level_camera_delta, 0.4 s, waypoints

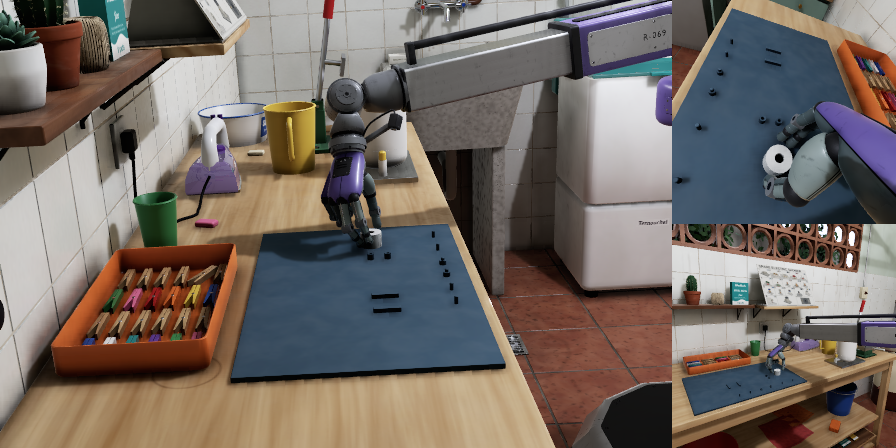R 31 476 1375, 31 95 5, -39 17 -90, 47, tips 15 16 122, 24 78 123, 6 79 123, -8 32 79, -18 32 71. Base. Camera 513, -2 32 95, 100 6 0

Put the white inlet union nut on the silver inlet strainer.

R500506500500500500498t500502500i500499500m500499500r500500499l501500500 B500500500
